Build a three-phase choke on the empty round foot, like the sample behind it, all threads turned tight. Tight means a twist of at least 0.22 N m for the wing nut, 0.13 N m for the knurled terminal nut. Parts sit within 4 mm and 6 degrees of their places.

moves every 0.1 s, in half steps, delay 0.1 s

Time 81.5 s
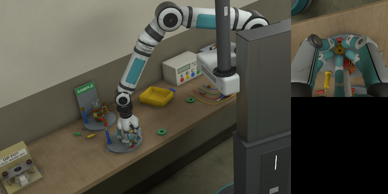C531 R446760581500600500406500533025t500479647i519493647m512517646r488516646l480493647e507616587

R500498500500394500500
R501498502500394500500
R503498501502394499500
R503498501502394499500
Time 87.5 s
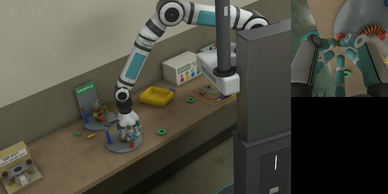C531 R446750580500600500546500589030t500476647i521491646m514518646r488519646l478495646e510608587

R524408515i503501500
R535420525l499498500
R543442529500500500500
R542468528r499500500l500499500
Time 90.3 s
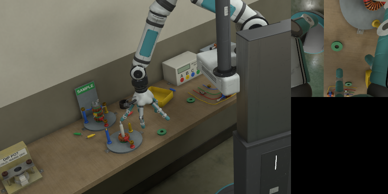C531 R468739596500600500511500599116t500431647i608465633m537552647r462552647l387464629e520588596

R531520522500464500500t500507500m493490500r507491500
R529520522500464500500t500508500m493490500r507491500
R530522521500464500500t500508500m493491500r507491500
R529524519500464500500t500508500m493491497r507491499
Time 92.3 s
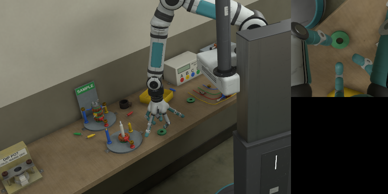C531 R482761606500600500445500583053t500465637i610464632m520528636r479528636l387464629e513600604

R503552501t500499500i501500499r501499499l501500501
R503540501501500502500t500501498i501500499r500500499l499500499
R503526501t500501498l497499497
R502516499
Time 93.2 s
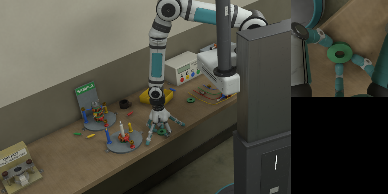C531 R482773606500600500445500583049t500467633i613464629m519526633r481526633l389464631e508611604

Rt500504499r503496499
R504502499t500502500m497496500r503496500
Rt500498501m500499500r501500500
Rt500501499i498500502m498497498r502498498l499500499
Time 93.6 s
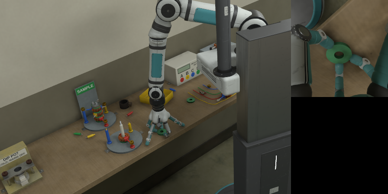C531 R482773606500600500445499583042t500470633i613464629m517523633r483523633l389464631e508612604

Rt500504498i494502505m497495497r503496497l502501502
Rt500507497m496494496r504494496l506502505
Ri494502505r504495497l507502506
Rt500507496i494502505m495493497r505494497l507502506
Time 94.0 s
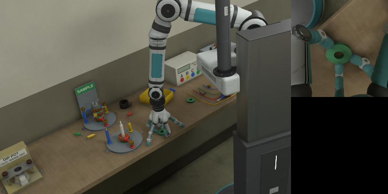C531 R482773606500600500445500583040t500471632i608465633m516522632r483522632l391465633e508612604

Rt500507496
Ri494502505l508502506
hold
hold
R501488502
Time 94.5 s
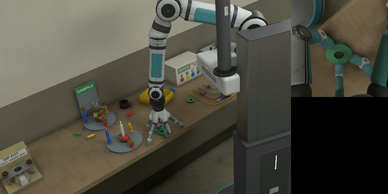C531 R482773606500600500445500583040t500471632i607465634m516522633r483522632l393465635e508612604

R501472502
R496446498500494500500i494502505l506502504
R488424496500484500500i494502504l504502503
R467408493500468500500l504502503
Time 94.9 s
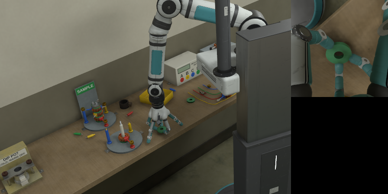C531 R481765606500600500442500581040t500471632i601467639m516522633r483522632l401467640e512603603

R444402487500450500500
R421410482500440500500i497501502l501500501
R413424480500436500500
R405440479500436500500i497501502l498499498
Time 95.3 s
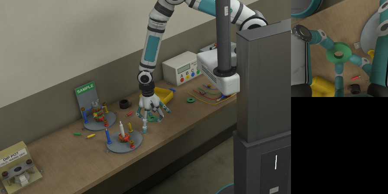C531 R468746603500600500416500554040t500471632i597469642m516522633r483522632l403468642e517593600

R396450477500436500500i499500500m495493496
R395462478500440500500
R399476480500448500500
R419494482500460500500i497501501
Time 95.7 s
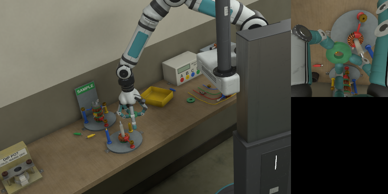C531 R445736598500600500401500511040t500471632i595469643m516522633r483521632l405469643e513599597

R446510487501474502500
R472512494499488503500i496501502
hold
hold
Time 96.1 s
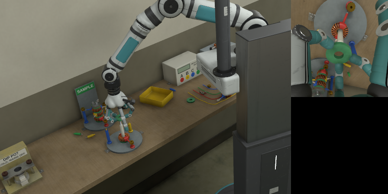C531 R434738596500600500400500494040t500471632i591470644m516522633r483521632l405469643e510606596

hold
R500514500
R499530498
R501542497
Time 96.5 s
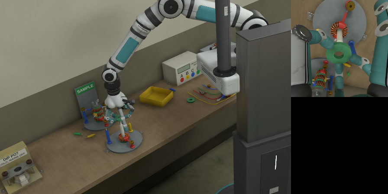C531 R434740596500600500400500494040t500471632i590471645m516522633r483521632l405469643e509608596

R502542499
R503540501
R503540501
R503552501
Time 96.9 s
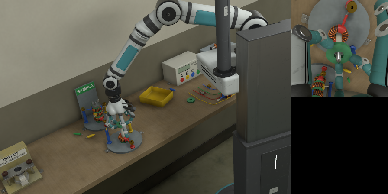C531 R434749596500600500400500494040t500471632i590471645m516522633r483521632l405469643e507615596

R504562499
R502556499
R502538499
R503518501
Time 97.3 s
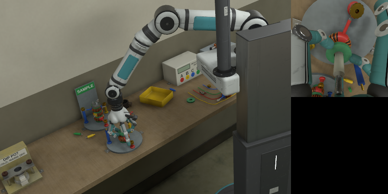C531 R434761596500600500400500494040t500471632i590471645m516522633r483521632l405469643e504625596

hold
hold
hold
Rt500506497i499500500m496495497r503496498l496499497
R502496499t500502499m499498499r501498499l499500499
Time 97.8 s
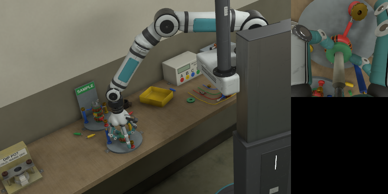C531 R434763596500600500400500494040t500471632i590471645m516522633r483521632l406469644e504625596

Rt500499500i501500500m501500500r500501500l499500500
R502492499i501500500m501501500
R503480501t500499500r500501500
R503464501m500501500r499501500
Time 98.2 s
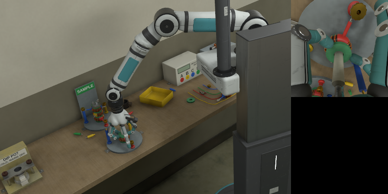C531 R434761596500600500400500494043t500469633i591471645m517523633r483523633l406469644e504623596

R503440501t500497501i504499498m502503500r498503500l496499498
R506418501t500494504i510497494m504506503r497505503l492497494
R518402510t500497502i513496492m503505503l489496491
R535400520t500499502i515495490m502503503l492497494
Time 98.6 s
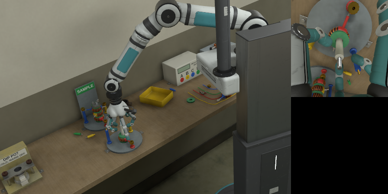C531 R435745597499600500400499494053t500464635i599468640m520528635r480527635l401468641e509610596

R552420533i512496491l486496489
R562448540i509497493l489497491
R557474536l493498494
R542488528i503499497l496499496
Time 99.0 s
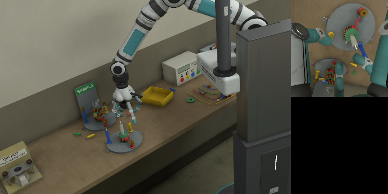C531 R447733604499600500400499494054t500465636i611464631m521529636r480528636l390464632e516594600

R523496513
Rl497499497
Rl498499498
hold
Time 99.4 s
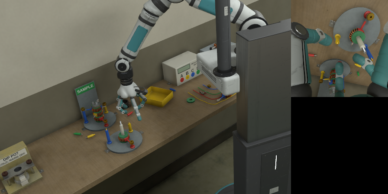C531 R449732606500600500400500494054t500465636i612464630m521529636r480528636l390465632e517593601

R503498501r500501501l497499497
Rt500493505i497501503m504505504r496506505l501500500
Rt500475512i488504509m514519511r486520512l509503506
Rt500458512i479507515m525534512r475534512l518506512
Rt500456505i477507514m525534506r475534506l519506511
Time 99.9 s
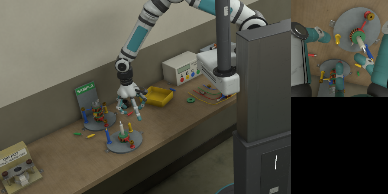C531 R450732606500600500400500494084t500449645i606466635m529540645r471540645l398467638e517593601

Rt500471499m519526499r481526499l513504506
Rt500485497i491503504r490514497l505502501
hold
Rt500497499l498499497
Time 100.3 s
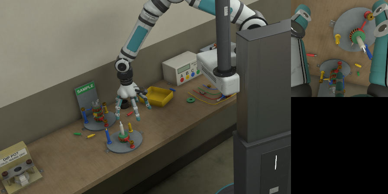C531 R450732606500600500400500494158t500413647i587472646m552571647r449570647l416473649e517593601

Rt500499500
R506498501t500505500i498500500m499499500r501499500l500500499
R515500509t500509500i495502500m497496500r503496500l504501500
R531500518500502500500t500511500i492502500m495494500r505493500l508503500
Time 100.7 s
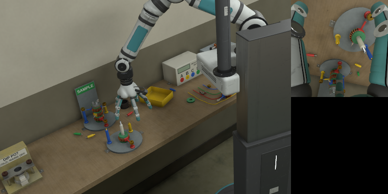C531 R450732606500600500400500494158t500413647i584473647m552571647r448572647l416473647e518592602

R552502533500504500500t500510500i491503500m494492500r506492500l509503500
R574504547500506500500t500508500i490503500m494492500r506492500l510503500
R590506561500510500500t500506500i490503500m494492500r506492500l510503500
R602506567500512500500t500504500i490503500m494492500r506491500l510503500
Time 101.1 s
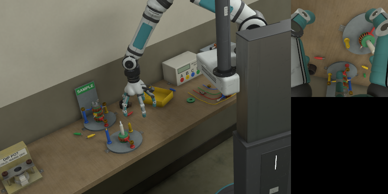C531 R462734615500600500400500498136t500426647i573476647m545562647r455562647l427476647e523587607

R605508570502512499500t500504500i490503500m494492500r506491500l510503500
R605508570502514499500t500505500i490503500m494492500r506491500l510503500
R607508569500514500500t500507500i490504500m494492500r506491500l510503500
R607508569500514500500t500508500i490504500m494491500r507491500l510504500
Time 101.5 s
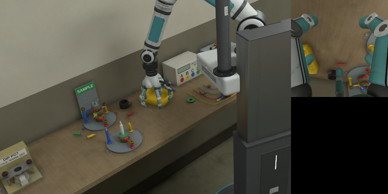C531 R485736630500600500400500508115t500431647i561480647m538552647r463551647l439480647e530581618

R605508570502514499500t500508500i489504500m494491500r507491500l511504500
R605508570502516499500t500508500i489503500m493491500r507491500l511504500
R607508569502516499500t500508500i489503500m493491500r507491500l511503500
R606510567502516499500t500508500i495502500m496495500r503496500l505501500
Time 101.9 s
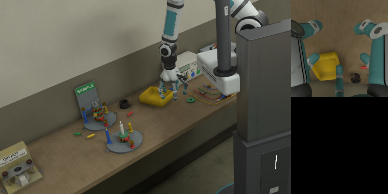C531 R507738646499600500402499519091t500441647i548484647m530542647r470541647l452485647e539579630

R604510568500518500500t500509500i495502500m497495500r503495500l505502500
R605510570500518500500t500510500m497496500l504501500
R607510569502516499500t500501499i497501499m498497499r502497499l503501499
R607512569502516499500t500500499i496501499m498497499r502498499l504501499
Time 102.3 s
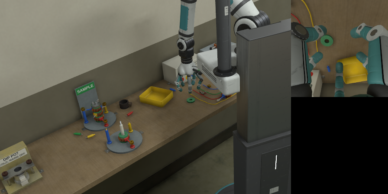C531 R527740659499600500405499530076t500451647i543486647m527536647r474536647l457486647e547579640

R607512569501516497500t500503500i499500500m500499500r501500500l501500500
R605512570501516497500t500502500i499500500m499499500r501499500l501500500
R605512570502516499500l501500500
R605514570502516499500t500501500i501500500m500501500r499500500l499500500
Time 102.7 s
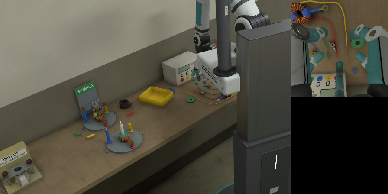C531 R550743674500600500409500541072t500454646i541487647m525534647r475534647l460487647e561581653

R605516570502514499500t500501500i499500500m500500499r499500500l500501500
R605516570502514499500m499499500r500499500l501501500
R605518570500514500500
R603520569500512500500
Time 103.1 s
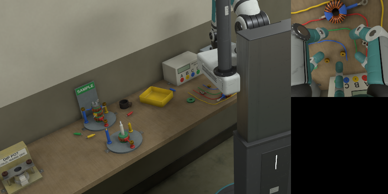C531 R575747691499600500415500552070t500454646i540487647m524534646r475534647l460487647e582587665

R595522565502510499500t500501500i501500500m501501500r500501500l499499500
R585524557501508497500t500503500
R562524540501506497500
R541522526502504499500
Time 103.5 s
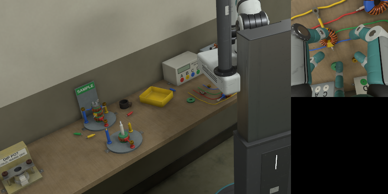C531 R594752704500600500419500558070t500456646i540487647m525534647r475534647l460487647e594594671

R519512511
hold
hold
hold
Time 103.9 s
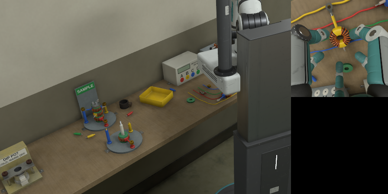C531 R598755707500600500419500559069t500457646i541487647m525535647r475534647l459487647e596596672

hold
hold
R499498498
hold
hold
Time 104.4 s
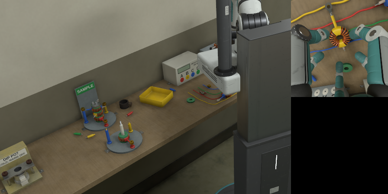C531 R598754707500600500419500559069t500457646i541487647m525535647r475534647l459487647e596596672

R501500497
hold
R501502497
R501514497
R501530497
R502548499
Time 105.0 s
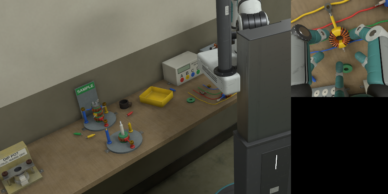C531 R598757706500600500419500559069t500457646i541487647m525535647r475534647l459487647e596599673

R502554499
R501544497
R501526497
R502510499
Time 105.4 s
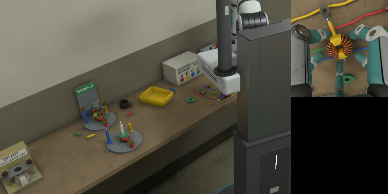C531 R598767706500600500419500559069t500457646i541487647m525535647r475534647l459487647e596607677

hold
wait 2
Rt500503500i497501500m498497500r502497500l503501500
Rt500504500i495502500m497496500r503496500l505502500
Rt500504500r503496500
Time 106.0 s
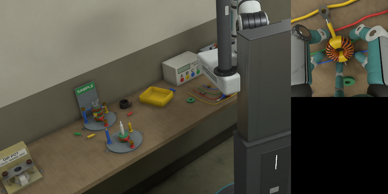C531 R598768706500600500419500559067t500459646i539487647m524533646r476533647l461487647e596607678

Rt500504500i495502500m497496500r503496500l505502500
Rt500504500i495501500m497496500r503496500l505502500
Rt500504500i495501500m497496500r503496500l505501500
Rt500504500i495501500m497496500r503496500l505501500
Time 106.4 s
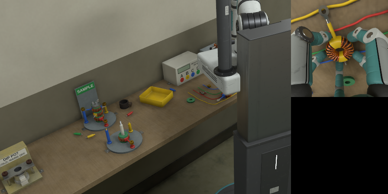C531 R598768706500600500419500559056t500464646i534489647m521529647r479529647l466489647e596607678

Rt500504500i500500499m500501500r500500499l500500499
Rt500501500i496502499m498497499r502497499l504502499
Rt500505498i490504496m494492496r506492496l510504496
Rt500509496i484505494m490486494r510486494l516505494
Rt500510495i483505493m490486493r510486493l517505493
R499492498i484505494
R499478498t500509497r510487494
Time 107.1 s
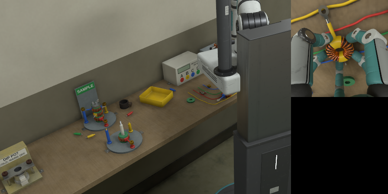C531 R598768706500600500419500559051t500467646i532489646m520528646r480527646l468489646e596607678

R493458493500496500500m491487494l516506494
R476440482500492500500
R452430467500486500500
R427432450500478500500
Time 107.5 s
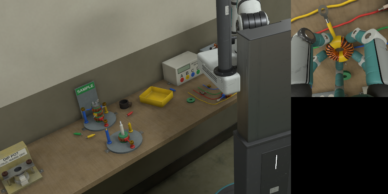C531 R594758704500600500417500556051t500466646i532489646m520527646r481527646l468489646e592596672

R409442438500472500500
R403450432500470500500
R400456432500466500500
R400462432498464501500
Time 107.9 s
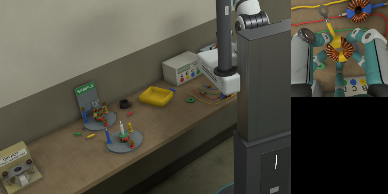C531 R574747690501600501407500537051t500466646i532489646m520527646r481527646l468489646e577584662

R399466430498462501500t500510496i485507494r509487494
R398468428498460501500
R398470428498460501500
R396474429498458501500
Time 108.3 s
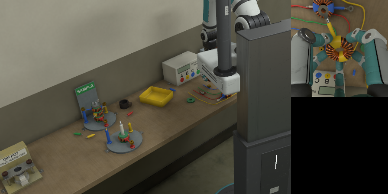C531 R552740675501600500400501509051t500466646i532489646m520527646r481527646l468489646e562578650

R396476429499456503500
R396476429499456503500
R396478429498456501500
R395480428498456501500
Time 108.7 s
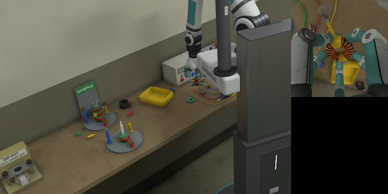C531 R530735660500600500403500477051t500466646i532489646m520527646r481527646l468489646e549575636

R395480428498454501500
R393480429499454503500
R393482429499454503500
R393484429498456501500
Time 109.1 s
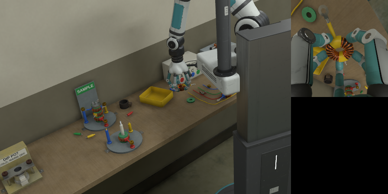C531 R507731644500600500416501446051t500466646i532489646m520527646r481527646l468489646e540575623

R395486430500456500500
R395486430500456500500
R393488429498458501500
R395488428498460501500
